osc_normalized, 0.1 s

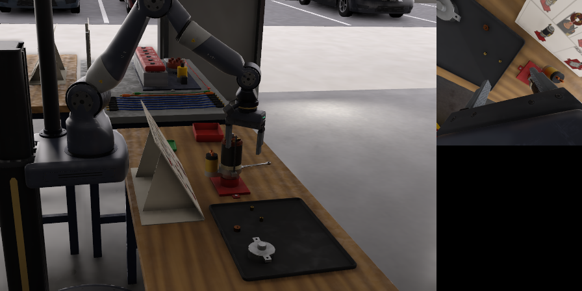R 512 -165 214, -1 1 -100, -77 64 1, 88. Base. Camera 40 -1538 783, 26 90 -36, 97 -26 4

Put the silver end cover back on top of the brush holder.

[-0.011, -0.133, -0.069, 0.000, 0.000, 0.000, -0.61, 0.000, 0.000, 0.000]
